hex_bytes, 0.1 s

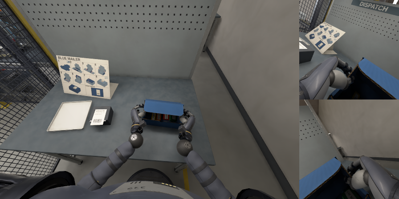R 196 562 357, -30 33 89, 90 -20 38, 6, tips 17 39 123, 21 62 128, 3 57 126, -13 52 121, -27 50 109. L -33 562 391, 55 33 77, 75 21 -63, 2, tips 19 -40 123, 25 -59 128, 7 -54 125, -10 -43 56, -22 -41 51. Base. Head 4 51. Camera 679, 0 78 63, 100 0 0

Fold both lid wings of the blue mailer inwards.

7FE8027E8800800800DC87FF7C980380182C7F98048377F980082A8007FA843800800800800800800800FEC800800800800800800800800800800800800800800800800800800800800
